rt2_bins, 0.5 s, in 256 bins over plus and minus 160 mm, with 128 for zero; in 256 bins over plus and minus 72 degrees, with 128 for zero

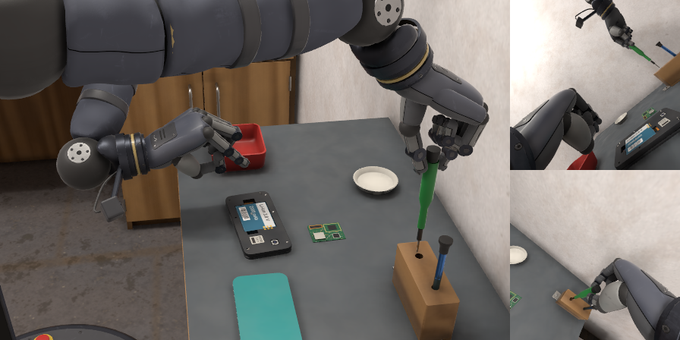R 661 -229 1081, 0 0 -100, 95 30 0, 2, tips 15 36 124, 16 60 125, 7 45 62, -10 42 56, -22 42 51. L 430 -60 963, 78 31 -54, -55 -5 -83, 0, tips 21 -44 80, 18 -46 124, 6 -43 74, -10 -40 66, -22 -39 59. Base. Camera 509 -868 1489, -6 83 -56, 100 7 -1

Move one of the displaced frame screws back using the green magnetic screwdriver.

0 67 145 138 128 128 128 255 128 128 128 128 128 128 128 128 128 128 128 128 128 128 128 128 128 128 128 128 128 255 128 128 128 128 128 128 128 128 128 128 128 128 128 128 128 128 128 128
